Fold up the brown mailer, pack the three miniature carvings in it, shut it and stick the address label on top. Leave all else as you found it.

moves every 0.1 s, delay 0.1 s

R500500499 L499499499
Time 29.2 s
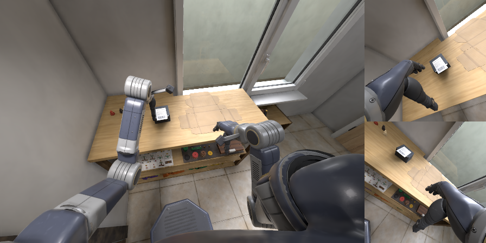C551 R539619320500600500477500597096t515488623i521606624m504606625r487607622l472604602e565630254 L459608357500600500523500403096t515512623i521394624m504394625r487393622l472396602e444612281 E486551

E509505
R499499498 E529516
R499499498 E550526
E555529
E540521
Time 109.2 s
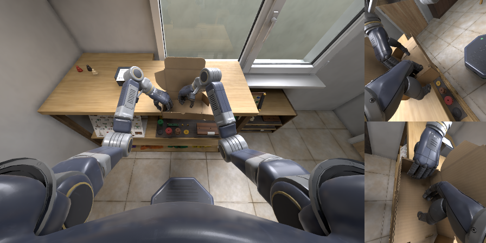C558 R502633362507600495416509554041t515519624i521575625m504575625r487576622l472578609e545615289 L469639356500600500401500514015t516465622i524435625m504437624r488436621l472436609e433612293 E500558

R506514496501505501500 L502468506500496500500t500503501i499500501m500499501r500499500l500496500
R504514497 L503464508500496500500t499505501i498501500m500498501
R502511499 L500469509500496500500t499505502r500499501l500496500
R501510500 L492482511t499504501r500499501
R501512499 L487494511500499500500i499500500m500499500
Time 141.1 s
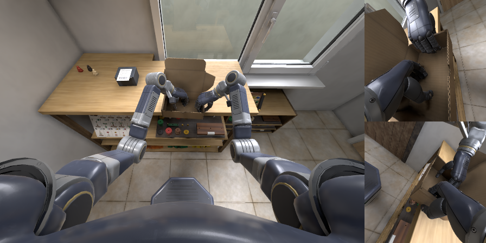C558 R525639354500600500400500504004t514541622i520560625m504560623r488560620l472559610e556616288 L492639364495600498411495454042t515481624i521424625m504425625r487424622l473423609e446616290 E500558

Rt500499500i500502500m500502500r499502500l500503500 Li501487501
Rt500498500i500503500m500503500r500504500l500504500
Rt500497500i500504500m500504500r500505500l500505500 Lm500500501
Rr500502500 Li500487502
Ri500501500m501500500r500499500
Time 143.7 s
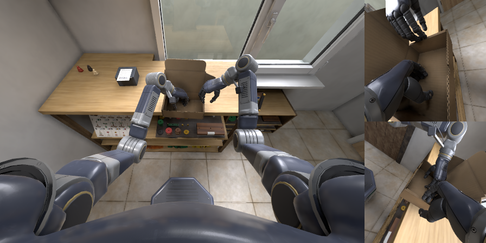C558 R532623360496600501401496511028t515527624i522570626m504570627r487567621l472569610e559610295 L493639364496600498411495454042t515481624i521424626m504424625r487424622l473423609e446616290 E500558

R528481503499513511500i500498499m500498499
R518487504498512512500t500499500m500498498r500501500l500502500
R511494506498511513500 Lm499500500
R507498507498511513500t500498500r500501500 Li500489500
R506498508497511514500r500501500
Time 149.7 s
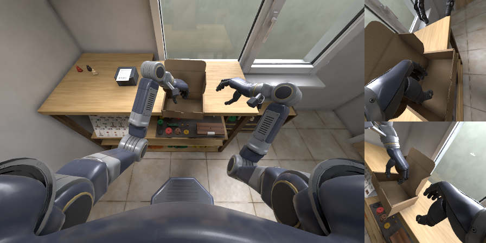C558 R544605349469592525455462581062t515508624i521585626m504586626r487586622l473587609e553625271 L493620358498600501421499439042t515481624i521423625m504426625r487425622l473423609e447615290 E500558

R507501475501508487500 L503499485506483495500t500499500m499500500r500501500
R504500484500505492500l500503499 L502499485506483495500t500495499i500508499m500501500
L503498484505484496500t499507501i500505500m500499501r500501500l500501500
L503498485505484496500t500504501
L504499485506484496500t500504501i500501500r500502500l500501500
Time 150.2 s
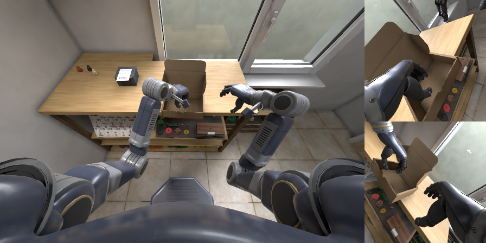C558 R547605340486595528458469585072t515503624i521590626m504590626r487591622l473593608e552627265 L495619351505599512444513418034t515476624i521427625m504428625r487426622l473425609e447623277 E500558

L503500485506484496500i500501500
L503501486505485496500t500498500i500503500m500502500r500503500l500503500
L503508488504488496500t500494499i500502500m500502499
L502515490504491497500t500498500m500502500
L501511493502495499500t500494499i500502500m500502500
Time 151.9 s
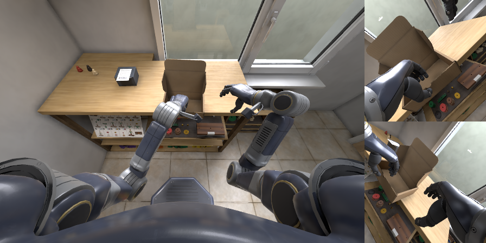C558 R547605340486595527458469585072t515503624i521590626m504590626r487591622l473593608e552627266 L497623344507597524473526407032t515476624i521430625m504430625r487430622l473428609e446629261 E500558

L500520499t501490498i500505499m500503499r500504500l500504500
L499523499t500496500i500504500m500504500
L499520500t501492498i500504499m500502499
L500512500t499502502i500500501m500502501
L500504499t500494499i500503500m500501500
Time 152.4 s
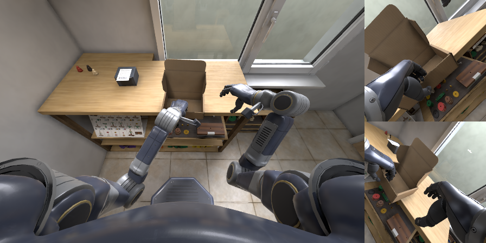C558 R547605340486595527458469585072t515503624i521590626m504590626r487591622l473593608e552627266 L497633344507597524473525407020t516469623i521435625m504433624r487434622l473432609e444630255 E500558

Lt501484495i500509498m500505499
Lt500498500i500501500m500501500r500504500l499504500
Lt501493498i500504499m500503499r500506500l499506500
Lt502486494i500508497m500506498r500506500l500506500
Lt503474488i499515495m500509497
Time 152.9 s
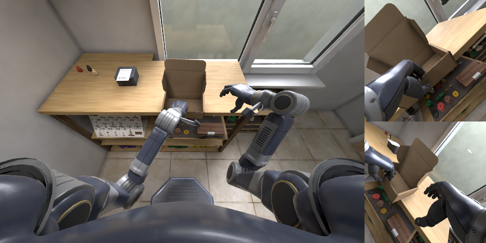C558 R547605340486595527458469585072t515503624i521590626m504590626r487591622l473593608e552627266 L497634344507597524473525407008t516461622i521439624m504437624r487438622l472436609e444630254 E500558

Lt499512504i500495502m500502502r500506500l500505500
Lm500500503r500506500l500505500
Lt500503502i500501500m500498501r500501500l500501500
Lt502481493i500512497m500504498r500500499l500501500
Lt504466484i499519493m500508496
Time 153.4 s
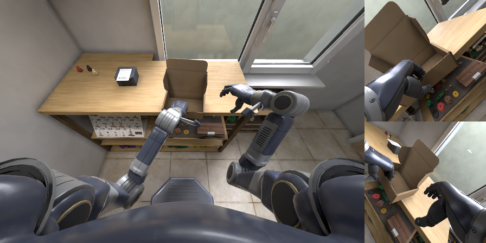C558 R547605340486595527458469585072t515503624i521590626m504590626r487591622l473593608e552627266 L497634344507597524473526407008t516463623i521439625m504441625r487444622l473441609e444630254 E500558

Lt503474487i499515494
L500498499i499517493m501507497r500501500l500502500
L500492499t502479489r500502500
L499485500t502478488
L496479502500502500500i500518492m500508497r500502500l500501500
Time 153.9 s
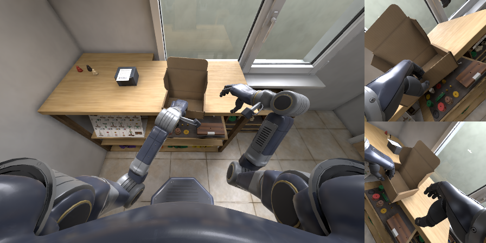C558 R547605340486595527458469585072t515503624i521590626m504590626r487591622l473593608e552627266 L497631344508597524473526407000t517454621i520442625m505443624r487444621l472443609e444630255 E500558

L493477504500505500500r501504498
L491483506500510500500i499519492r501504498l501502499
L490493507500514500500
L489498508500516500500
L488499509500516500500
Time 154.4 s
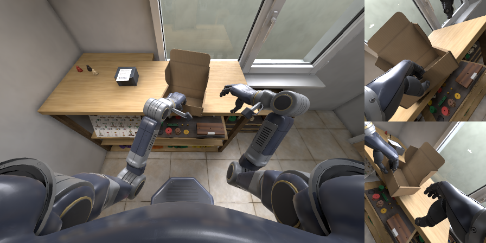C558 R547605340486595527458469585072t515503624i521590626m504590626r487591622l473593608e552627266 L494624347511597522457525413000t518455621i523442625m504444624r488446621l473444609e445629261 E500558

L487499510500516500500
L488499509501515499500
L492498505501510499500
hold
L499499499
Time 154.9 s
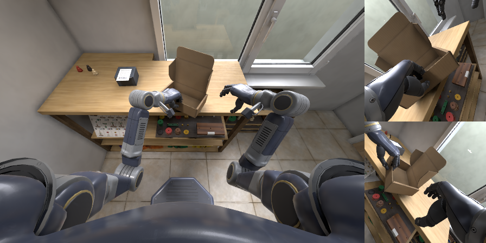C558 R547605340486595527458469585072t515503624i521590626m504590626r487591622l473593608e552627265 L489624351517597519437525426000t518455621i523442625m504445624r488446621l473444609e443628266 E500558

hold
R500499499
hold
Li497520491r500502499
L500499498
hold
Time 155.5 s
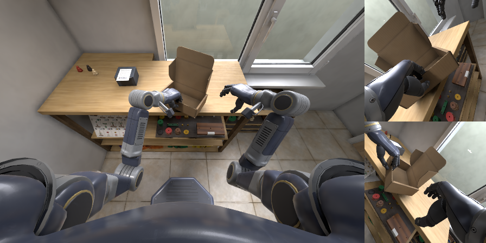C558 R547605340486595527458469585072t515503624i521590626m504590626r487591622l473593608e552627266 L489624351517597519437525426000t519455621i525443625m504445624r488446621l473444609e443628266 E500558

Lt497475487l500501500
hold
Li490518491l501501500
B501502499
B502509495
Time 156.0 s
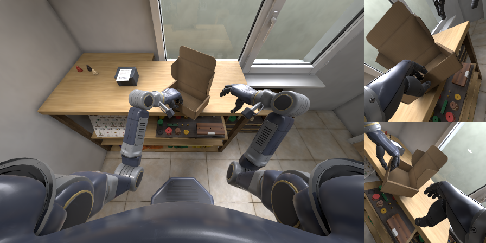C558 R547605340486595527458469585072t515503624i521590626m504590626r487591622l473593608e552627266 L489624351517597519437525426000t520456622i528444624m504445624r488445621l474443609e443628266 E500558

Lt499477488l499501500 B505520490
B508531484
B510540479
B512547475
B514553472
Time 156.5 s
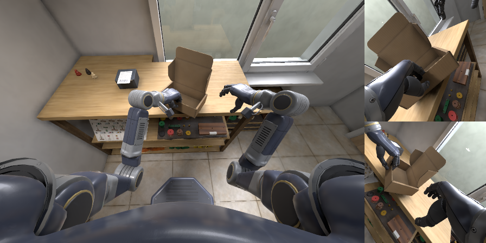C558 R547605340486595527458469585072t515503624i521590626m504590626r487591622l473593608e551627266 L488624351517597519437525426000t517455621i521443625m504445624r488446621l473444609e442628266 E500558

B516558469
B517562467
B517563467
B517563467
B517562467
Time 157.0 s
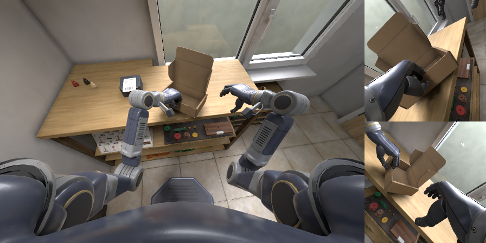C558 R547605340486595527458469585072t515503624i521590626m504590626r487591621l473593608e552627266 L489624351517597519437525426000t517455621i521443625m504445624r488446621l473444609e443628266 E500558

Lt499477489i498520491m501507496r500501500l500501499 B516558469
B514553472
B513546475
Lt498476487i493521489r501503499l500501500 B511538479
B508529485
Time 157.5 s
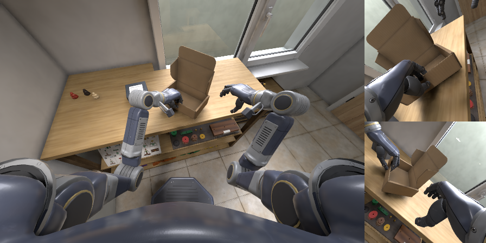C558 R548605340486595527458469585072t515503624i521590626m504590626r487591621l473593608e553627266 L489624351517597519437525426000t518457622i527445625m505445624r488445621l473443609e444628266 E500558

B504520490
B502510495
Li497520490r500502499l501501500
hold
hold
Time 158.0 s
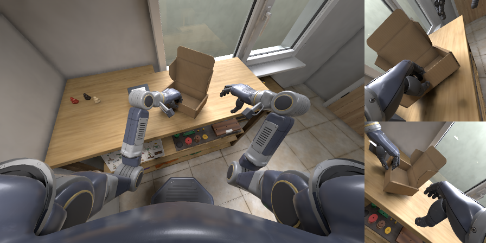C558 R548605340486595527458469585072t515503624i521590626m504590626r487591622l473593608e553627266 L489624351517597519437525426000t517456622i522443625m505445624r488446621l473444609e444628266 E500558

Lt502477488i501518492l499501500
hold
hold
hold
hold
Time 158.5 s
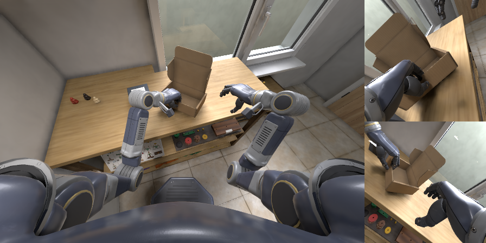C558 R547605340486595527458469585072t515503624i521590626m504590626r487591622l473593608e552627266 L489624351517597519437525426000t515455622i518443625m505445624r488446621l472445609e443628266 E500558

L498512500
L496524502501500500500
L497520501
L499510499
L500507499
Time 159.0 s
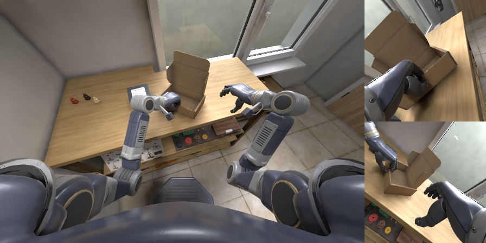C558 R547605340486595527458469585072t515503624i521590626m504590626r487591622l473593608e552627266 L488631352517597519437526426000t515455622i518443625m505445624r488446621l472445609e442629262 E500558

L500506499t502483492i502514494m500506497r500501500
L500503499t501494498i501505498m500502499r500501500
Lt500501500i499499500m500499500r500499500l500499500
Lt499502500i498498500m500498500r500497500l500497500
Lt499503500i499497500m500497500r500496500l500496500
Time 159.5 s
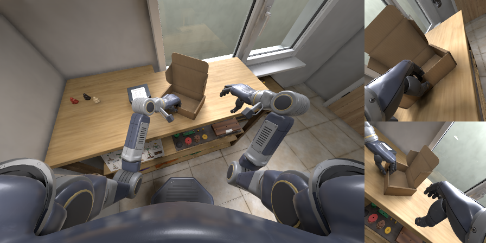C558 R547605340486595527458469585072t515503624i521590626m504590626r487591621l473593608e552627266 L488633352517597520437526426000t515456622i519442625m504444624r488446621l472445609e442629260 E500558

Lt500504500i499496500m500496500r500495500l500495500
Lt500513501i501493500m500491500r500491500l500489500
Lt500513502i502494500m500492501r500490500l499490500
Ll500492500
Lt500505501i502499500
